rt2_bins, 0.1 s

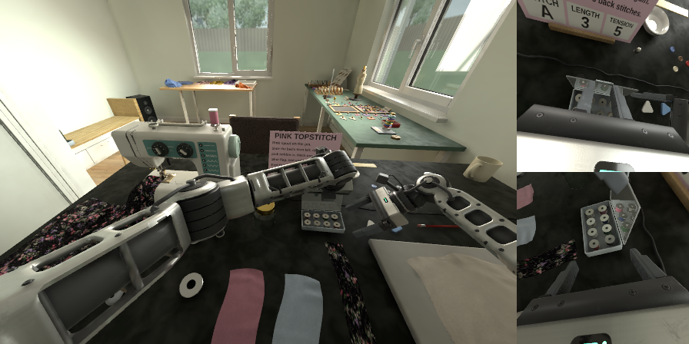R 519 -254 47, 7 68 -73, 99 -11 0, 94. L 570 -157 106, 56 -14 -82, -10 -99 11, 29. Base. Head 6 34. Camera 128 9 477, 82 8 -57, 10 -99 0

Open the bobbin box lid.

0 128 128 128 128 128 128 37 128 126 127 132 128 128 212 128 128 128 128 128
